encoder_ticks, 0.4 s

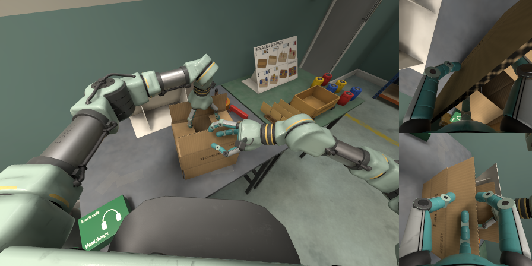R joints 51 50 -60 131 82 -49 75, 431 -34 279, 29 83 -47, 90 -6 44, 42, tips 0 -30 147, 26 15 147, -23 12 145. L joints 83 9 -86 69 -143 110 -66, 607 35 201, 15 9 -98, 0 -100 -9, 95, tips 0 87 143, 17 -10 147, -54 -29 149. Torso joints 417. Base. Head 3 50. Camera 102 2 687, 64 4 -77, 5 -100 0
2629,2616,1368,3539,2978,1488,2897,42,0,-30,147,26,15,147,-23,12,145,2990,2147,1073,2835,416,3298,1298,95,0,87,143,17,-10,147,-54,-29,149,417,0,0,2048,2083,2616

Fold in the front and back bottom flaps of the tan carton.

2632,2588,1335,3452,3025,1501,2741,46,0,-31,147,26,15,147,-29,18,148,2987,2146,1071,2834,416,3297,1296,84,0,65,149,15,-9,146,-55,-28,149,417,0,0,2048,2083,2616
